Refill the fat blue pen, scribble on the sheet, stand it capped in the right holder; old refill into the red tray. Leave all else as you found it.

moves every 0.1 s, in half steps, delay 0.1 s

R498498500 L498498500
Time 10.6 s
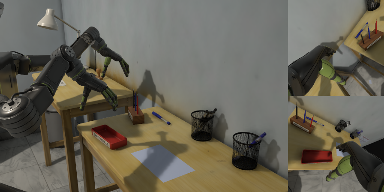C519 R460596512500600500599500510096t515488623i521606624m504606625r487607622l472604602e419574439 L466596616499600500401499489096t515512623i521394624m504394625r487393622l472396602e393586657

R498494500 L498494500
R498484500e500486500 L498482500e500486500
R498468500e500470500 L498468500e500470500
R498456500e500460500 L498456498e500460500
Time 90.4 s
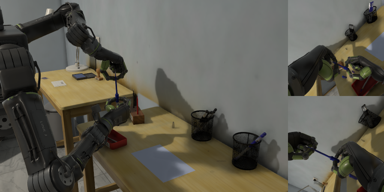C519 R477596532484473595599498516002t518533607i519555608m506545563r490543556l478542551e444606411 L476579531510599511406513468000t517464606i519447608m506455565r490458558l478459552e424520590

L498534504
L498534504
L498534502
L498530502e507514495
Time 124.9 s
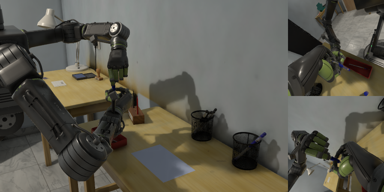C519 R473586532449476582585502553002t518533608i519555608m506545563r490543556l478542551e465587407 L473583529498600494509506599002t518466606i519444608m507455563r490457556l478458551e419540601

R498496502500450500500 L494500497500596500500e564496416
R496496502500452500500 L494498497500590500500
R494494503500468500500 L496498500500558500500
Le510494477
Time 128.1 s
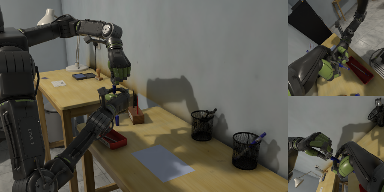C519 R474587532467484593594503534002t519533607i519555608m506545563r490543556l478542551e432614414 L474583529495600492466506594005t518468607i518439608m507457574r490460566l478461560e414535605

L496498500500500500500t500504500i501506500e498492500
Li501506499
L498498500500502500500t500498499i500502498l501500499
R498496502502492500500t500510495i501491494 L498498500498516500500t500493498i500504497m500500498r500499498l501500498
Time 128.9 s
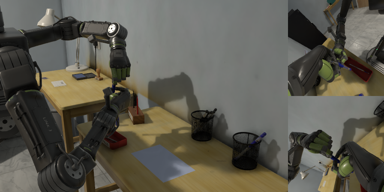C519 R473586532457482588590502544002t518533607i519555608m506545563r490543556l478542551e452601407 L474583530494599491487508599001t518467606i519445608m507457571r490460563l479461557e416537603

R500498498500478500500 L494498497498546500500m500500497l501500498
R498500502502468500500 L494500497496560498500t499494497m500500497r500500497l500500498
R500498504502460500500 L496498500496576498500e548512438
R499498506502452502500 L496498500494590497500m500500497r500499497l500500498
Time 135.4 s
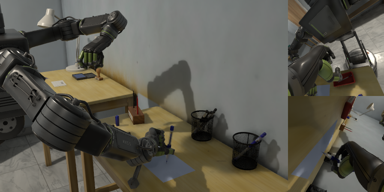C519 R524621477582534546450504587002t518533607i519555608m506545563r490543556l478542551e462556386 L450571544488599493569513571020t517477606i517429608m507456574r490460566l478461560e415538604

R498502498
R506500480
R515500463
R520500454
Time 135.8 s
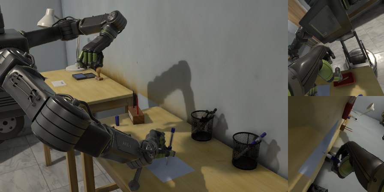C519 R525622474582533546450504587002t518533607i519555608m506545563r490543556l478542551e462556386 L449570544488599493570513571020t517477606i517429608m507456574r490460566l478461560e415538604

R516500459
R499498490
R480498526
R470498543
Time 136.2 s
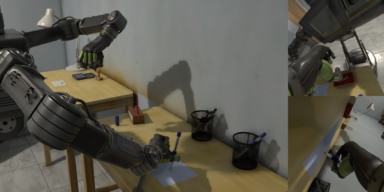C519 R527622469582534546450504587002t518533607i519555608m506545563r490543556l478542551e460554385 L449570544488599493570513571020t517477606i517429608m507456574r490460566l478461560e416538604

R472498540
R491498507
R511498473
R518498453
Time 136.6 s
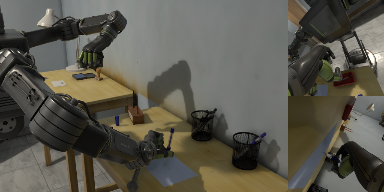C519 R524622474582534546450504587002t518533607i519555608m506545563r490543556l478542551e461556386 L449570545488599493569513571020t517477606i517429608m507456574r490460566l478461560e415538604

R516498459
R499500492
R482500524
R470498543
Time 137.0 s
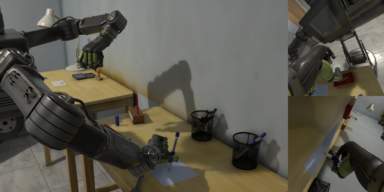C519 R525622469582534546450504587002t517533607i519555608m506545563r490543556l478542551e460554384 L449570544488599493570513571020t517477606i517429608m507456574r490460566l478461560e416538604

R472498540
R489498507
R509498473
R520498454
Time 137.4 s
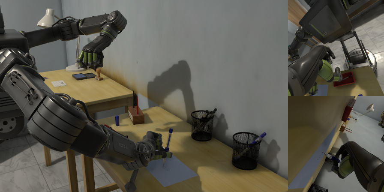C519 R522622473582534546450504587002t518533607i519555608m506545563r490543556l478542551e460555385 L449570545488599493569513571020t517477606i517429608m507456574r490460566l478461560e415538604

R518500459
R499500490
R480498526
R472498544
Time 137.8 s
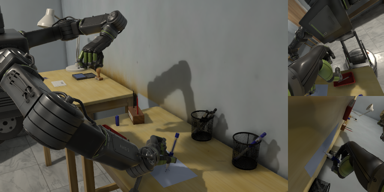C519 R524622468582534546450504587002t517533607i519555608m506545563r490543556l478542551e459553384 L449570544488599493570513571020t517477606i517429608m507456574r490460566l478461560e416538604

R474498540
R489498507
R509498473
R520498454
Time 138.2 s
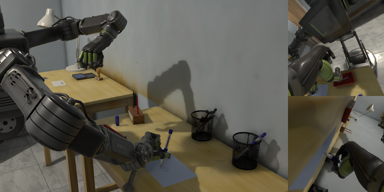C519 R521622472582534546450504587002t517533607i519556608m506545563r490543556l478542551e460555385 L449570545488599493569513571020t517477606i517429608m507456574r490460566l478461560e415538604

R518498459
R499498492
R480498526
R470498543
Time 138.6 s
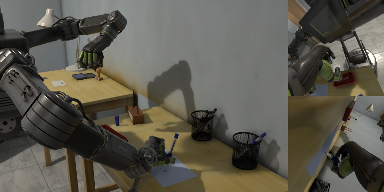C519 R523622467582534546450504587002t517533607i519556608m506545563r490543556l478542551e458553383 L449570544488599493570513571020t517477606i517429608m507456574r490460566l478461560e416538604

R470494541
R482474526
R493452509
R498440500
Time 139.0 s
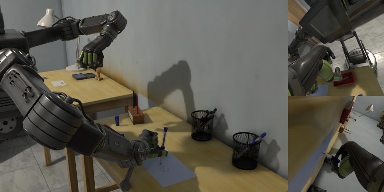C519 R518619474582534546450504587002t518533607i519555608m506545563r490543556l478542551e459554384 L449570544488599493569513571020t517477606i517429608m507456574r490460566l478461560e415538604

R498442500
R498462502
hold
Rt501507497
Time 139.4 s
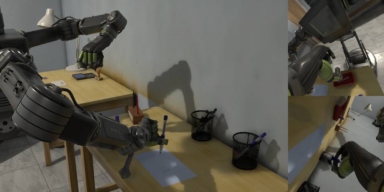C519 R518610474582534546450504587002t518533607i519555608m506545563r490543556l478542551e456548381 L449570544488599493570513571020t517477606i517429608m507456574r490460566l478461560e416538604

R498498500
hold
Lt500502504i499496506m499500504
Lt500511514i500486515m498495523
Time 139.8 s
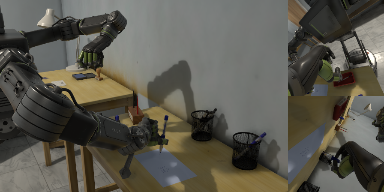C519 R519610474582534546450504587002t518533607i519555608m506545563r490543556l478542551e456548381 L449570544488599493570513571020t517477606i517428608m507456574r490460566l478461560e416538604

Lt500523517i503474516m498475542
Lt499530512i506473510m501452544
Lt500523504i503487503m503446528
Lt498512500i503494499m500461509
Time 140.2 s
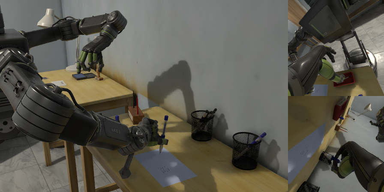C519 R519610474582534546450504587002t518533607i519555608m506545563r490543556l478542551e456548381 L449570544488599493570513571077t517504624i521398625m506425622r490460566l478461560e416538604

Lt498505499i503497499m500479501
hold
hold
R489490507512504521500 L509522509502480498500t500484501i500516501m500512500
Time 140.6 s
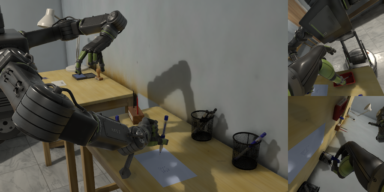C519 R519610474582534546450504587002t518533607i519555608m506545563r490543556l478542551e456548381 L449570544488599493570513571096t515511623i524394624m506395625r490460566l478461560e416538604

R481482510526510541500 L523546514504460498500m500512500
R479480514530512549500 L526558518504452498500t500485501i500514501m500512500
R479480514530512549500 L526556518504452498500t500488500i500512500m500512500e472520524
R479480512532512549500 L527554517504452496500t500486500i500513500m500512500e470516523
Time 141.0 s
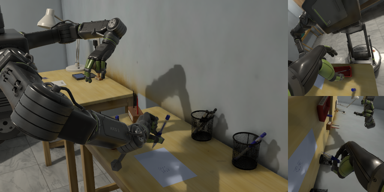C519 R515608477574548548459476588002t518533607i519555608m506545563r490543556l478542551e455548381 L454580547491599493547510587071t515495624i524411625m506407625r490460566l478461560e412542608

R479480510532510549500 L529554515504452496500t500486500i500511500m500512500e472514520
R479482512532510547500 L527554515504452496500t500489500i500511500m500512500e474518520
R479482512530512547500 L527554517504452496500t500498500i500505500m500511500
R479482514530512549500 L526556518504452498500t500498500i500505500m500505500
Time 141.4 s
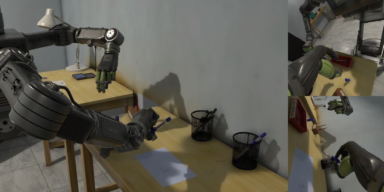C519 R510605479558560555481444581002t518533607i519555608m506545563r490543556l478542551e455547381 L461593550495600495514506599041t515480625i524425626m506423625r490460566l478461560e406545612

R479482512530510549500 L527554517506452497500t500501500i500501500
R479484512532510549500 L527556517506452497500t500495499i500503499m500501499r500500499l501500499
R479484512532512549500 L527552517504452496500t500497500i500501500m500502500r499500500l501500500e481508510
R479484512530512547500 L525550516504454498500t500496500i500503500m500503500r500500499l500500499e487504507
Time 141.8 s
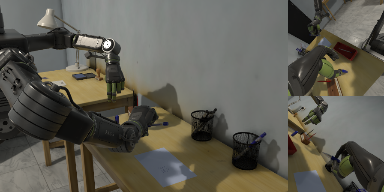C519 R505602482540564566512425566002t518533607i519555608m506545563r490543556l478542551e454547381 L467605554498600498478502598036t515478624i524429625m506427625r490460566l479461559e402550615

R479486512530510547500 L521546514504460498500t500501500i500499500m500499500r500500501l500500501e494502503
R479498512532506547500 L511530507502476498500t500501500m500501500l500500501
R479508512534504547500 L504514504t500501500i500499500l501500500
R479514512536504547500 L498506502
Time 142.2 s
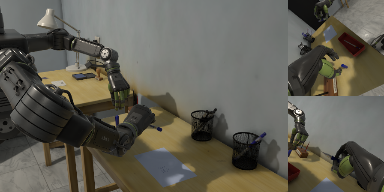C519 R501601485522558578543422546002t518533607i519555608m506545563r490543556l478542551e455548381 L471613556499600499455500589035t515478624i524429625m506428625r490460567l479461560e400550615

R479514512536504545500 L498504500r500500499
R479514512534504545500 L498504500
R479514512534502547500 L498504502
R479514512534502547500 L496504502
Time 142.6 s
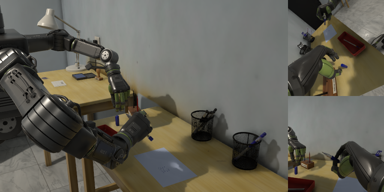C519 R496603488507540591570433524002t518533607i519555608m506545563r490543556l478542551e458555384 L472615556499600500456500590034t515478624i524429625m506429625r490460566l479461559e400551615

R477514512534504545500 L496504500
R477514514536504545500 L498506500
R479514514536504547500 L498506500
R479514514534504547500 L498504500
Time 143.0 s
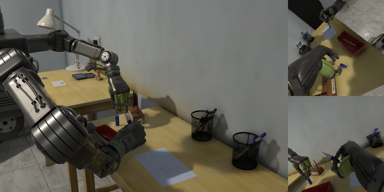C519 R491606491499515599590457508002t518533607i519555608m506545563r490543556l478542551e460563387 L471617556499600500456500590034t515478624i524429625m506429625r490460566l479461559e400552615

R477512514534502545500e510534519 L498504500
R477512514534502545500 L496504500
R481512512532504543500 L496506502
R485508507520502528500 L498502502
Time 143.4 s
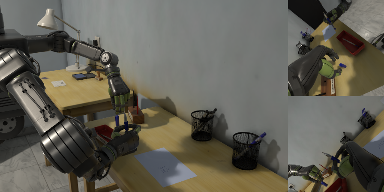C519 R487608494500489599599490499002t518533607i519555608m506545563r490543556l478542551e462571391 L471618556499600500456500590034t515478624i524429625m506429625r490460566l479461559e400553615

hold
hold
hold
R498500502499502494500 L498514498t500495500i500504500m500505500
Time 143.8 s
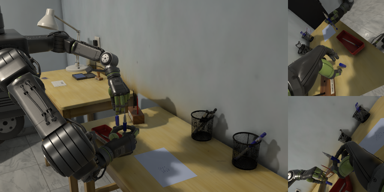C519 R486609495502483599600498498002t518533607i519555608m506545563r490543556l478542551e462574392 L471618556499600500456500590034t515478624i524429625m506429625r490460566l479461559e400553615

R498502502497502490500t499508497i502490493 L498528496502500498500
R498502500 L498530498i500505500m500505500
R498500500 L498524500t500496500i500505500m500505500
L498522500t500496500i500505500m500505500
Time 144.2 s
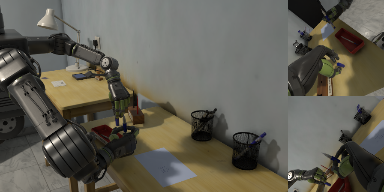C519 R486609495502484599600494497002t517533607i519555608m506545563r490543556l478542551e462575392 L472624556499600500456499590024t515473624i524433625m506434625r490460566l479461559e401556614

L498518500t500496500i500505500m500505500
L498512502t500496500i500505500m500505500
Lt500496500i500505500m500505500
Lt500496500i500505500m500504500
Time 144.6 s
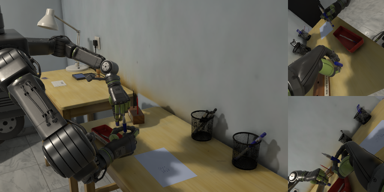C519 R486610495502484599600494497002t517533607i519555608m506545563r490543556l478542551e462575393 L471627556499600501456499590013t515468624i524440625m506440625r490460566l479461559e401558614

Lt500496500
Lt500499500i500501500
Lt500495498i499502499m500503499
L498498500t501490496i499505498m500505497r500500497l500500498
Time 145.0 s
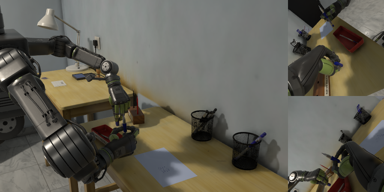C519 R486610495502484599600494497002t517533607i519555608m506545563r490543556l478542551e462575393 L471627556499600501456499590008t515466625i524443626m506443626r490460566l479461559e401558614

Lt501486495i499507497m500506496l500500497
Lt501488496m500506497r500500497
Lr500500497l501500497
L498490500t501488496r500500497
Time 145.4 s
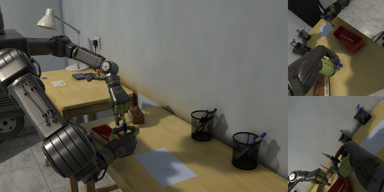C519 R486610495502484599600494497002t517533607i519555608m506545563r490543556l478542551e462575393 L472627556499600501456499590005t515464624i524444625m506444624r490460563l479461557e401558614

L498454502l501499498e500474504
L498414502r500500497l500500498e497450508
L498396502
L496396502500500502500i498506498r499499497l500500498
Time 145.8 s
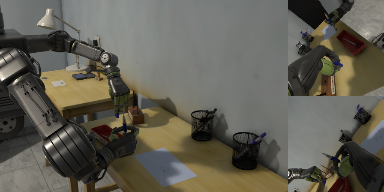C519 R486610495502484599600494497002t517533607i519555608m506545563r490543556l478542551e462575393 L472615556500600501456499590005t515464623i524444625m506444625r491460559l479460554e400553615

L496394502
L498400496500498502500e498448500
L506428460500486500500r500499499l500499499
L513460423500474500500
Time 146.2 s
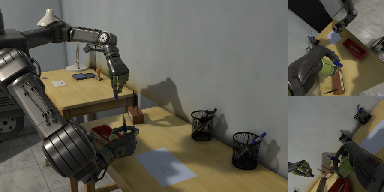C519 R486610495502484599600494497002t517533607i519555608m506545563r490543556l478542551e462575393 L472594555499600501454499589005t515464623i524443625m506444625r490459557l479460552e399542616

L517476403500470500500
L519478399500468500500r500499499l500499499e554448455
L517480399500466500500e555440445
L517478401500466500500e556440435
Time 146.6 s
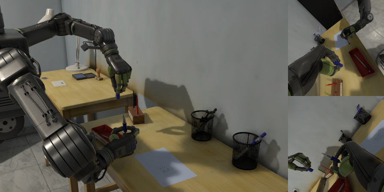C519 R486609495502484599600494497002t517533607i519555608m506545563r490543556l478542551e462575393 L476589535498600501435498576005t515464623i524443625m506444625r490458556l478459551e409532609

L517478401498468500500e555444427
L517476403498468498500e554452421
L517478403500466498500e550458414
L517480401500468500500e549464404
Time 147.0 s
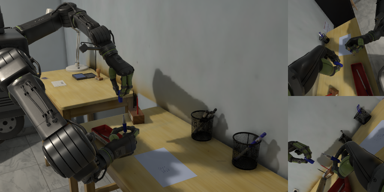C519 R486610495502484599600494497002t517533607i519555608m506545563r490543556l478542551e462575393 L481585514499600501419498558005t515464623i524443625m506444625r490458556l478459551e420520593

L517494403500480500500e546488410
L516506415e545524430
L509508451e530532463
L501502486
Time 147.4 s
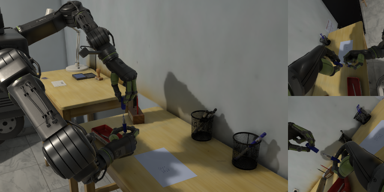C519 R486610494502484599600494497002t517533607i519555608m506545563r490543556l478542551e462575393 L485584494498600502412498548005t515464623i524443625m506444625r490458556l478459551e431518575

hold
hold
hold
hold
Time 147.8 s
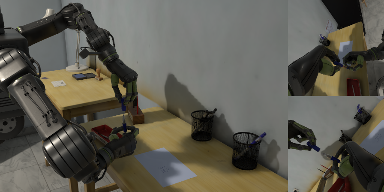C519 R486609495502484599600494497002t517533607i519555608m506545563r490543556l478542551e462575393 L485585494499600501412498548005t515464623i524443625m506444625r490458556l478459551e432520574

Rt501508497 L492510503489500493500
L487520507481500486500
L487526507487500489500
L494528501
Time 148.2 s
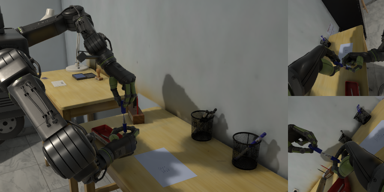C519 R486610495502484599600494497002t518533607i519555608m506545563r490543556l478542551e462575393 L484588494505600493413507548005t515464623i524443625m506444625r490458556l478459551e431523578

L498528498
L500528498
L498520500
L496514502
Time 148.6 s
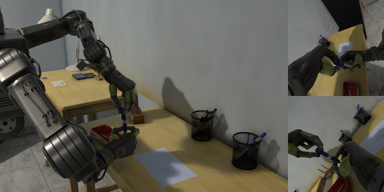C519 R486610495502484599600494497002t518533607i519555608m506545563r490543556l478542551e462575393 L484594494505600493413508548005t515464623i524443625m506444625r490458556l478459551e432527579

L496508502
R498500502498500500500 L498512500500500502500
R498516498485500507500 L502524498502502504500
R498530498475500512500 L504534496503502508500
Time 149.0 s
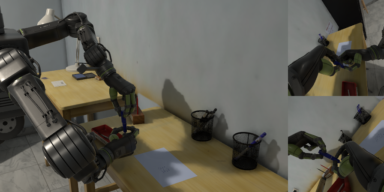C519 R486610495502486599600494497002t518533607i519555608m506545563r490543556l478542551e462575393 L484597494505600493413507548005t515464623i524443625m506444625r490458556l478459551e433530579

R498526500481500508500 L502530496503500506500e511530489
R500516500492500503500 L498518498e506530499
R498506502 Le502518502
hold
